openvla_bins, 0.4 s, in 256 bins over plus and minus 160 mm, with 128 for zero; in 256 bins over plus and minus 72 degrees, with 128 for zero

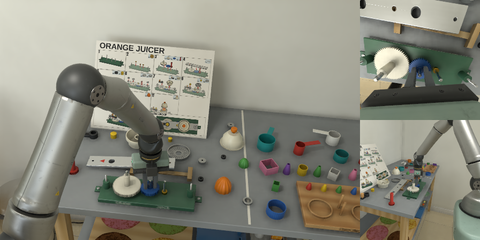R -97 208 1304, -5 81 59, 98 -7 18, 19. Base. Camera 990, 5 -81 -59

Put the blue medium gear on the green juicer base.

128 128 128 128 128 128 67 128 128 128
